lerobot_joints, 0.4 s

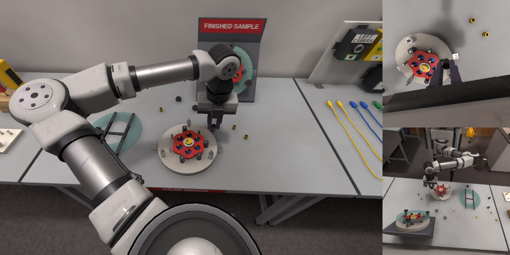R joints -56 102 81 124 75 90 -70, 624 -54 111, 0 0 -100, 1 -100 0, 17. Torso joints 622. Base. Head 3 50. Camera 246 4 548, 64 3 -77, 5 -100 0
{"j1.pos": -56.0, "j2.pos": 101.9, "j3.pos": 81.1, "j4.pos": 124.2, "j5.pos": 75.0, "j6.pos": 90.3, "j7.pos": -69.5, "grip.pos": 15, "t1.pos": 621.8, "forward.pos": 0.0, "left.pos": 0.0, "turn_left.pos": 0.0, "pan.pos": 2.7, "tilt.pos": 50.4}

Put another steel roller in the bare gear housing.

{"j1.pos": -60.3, "j2.pos": 98.8, "j3.pos": 84.0, "j4.pos": 121.4, "j5.pos": 79.4, "j6.pos": 90.4, "j7.pos": -61.9, "grip.pos": 0, "t1.pos": 622.1, "forward.pos": -0.1, "left.pos": 0.2, "turn_left.pos": 0.0, "pan.pos": 2.6, "tilt.pos": 50.4}
